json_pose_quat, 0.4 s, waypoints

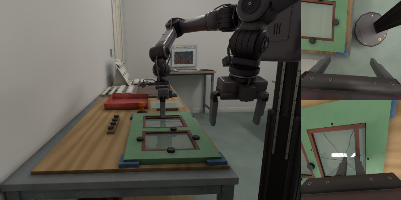R 384 -291 46, 8 17 -98, -43 -88 -19, 20. L 391 114 142, -9 -18 -98, -90 43 0, 110. Camera 833 483 330, -43 -87 -23, -89 45 -2
{"right": {"position": [0.384, -0.291, 0.046], "rotation": [0.093, -0.971, 0.222, -0.019], "gripper": 0.020}, "left": {"position": [0.391, 0.114, 0.142], "rotation": [0.084, 0.529, -0.843, 0.052], "gripper": 0.110}}

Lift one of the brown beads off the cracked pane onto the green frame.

{"right": {"position": [0.380, -0.300, 0.052], "rotation": [0.038, -0.974, 0.223, -0.008]}, "left": {"position": [0.390, 0.113, 0.142], "rotation": [0.086, 0.529, -0.842, 0.055]}}
